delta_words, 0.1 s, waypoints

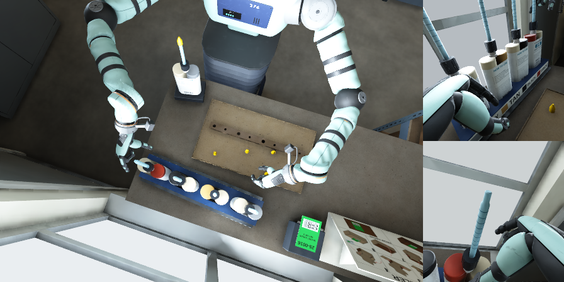R -232 774 107, 33 88 -33, -70 0 -71, 61, tips 13 -11 103, 13 89 104, 5 36 63. L 157 880 71, -40 85 35, 69 2 72, 15, tips 13 -18 104, 13 -56 105, 5 -37 62. Base. Camera 1061, 0 98 21, 100 0 0

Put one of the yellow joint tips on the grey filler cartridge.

R right 0 tipaway 0t500500500i500500500m500499500 L right 15 down 15 away 10 cw 9 close 2t500497500i500500500m500500500 B500500500
